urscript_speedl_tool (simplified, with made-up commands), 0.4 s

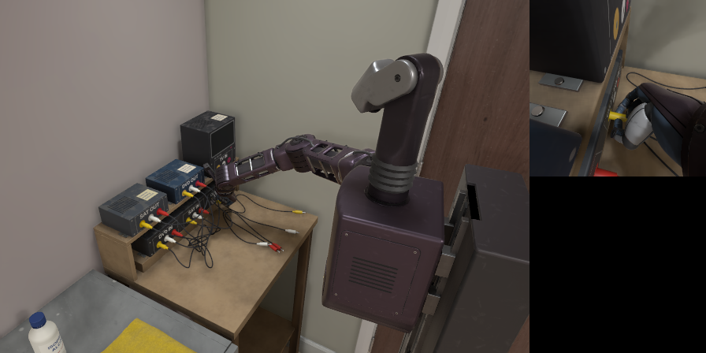R -153 772 1098, -58 81 11, 58 31 75, 0, tips 11 30 89, 16 47 91, 6 37 53, -8 36 47, -18 35 43. Base. Camera 1619, 1 51 86, 100 -3 0

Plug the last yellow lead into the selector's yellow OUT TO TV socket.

speedl(in_tool([0.004, -0.002, -0.001, 0.00, 0.00, 0.00]), a=5)
rq_move(208)
set_thumb([-0.015, -0.099, 0.074])
set_index([-0.022, 0.103, 0.081])
set_middle([0.000, 0.001, 0.014])
set_ring([0.000, -0.005, 0.013])
set_little([0.002, -0.005, 0.010])
set_base([0.000, 0.000, -0.003])
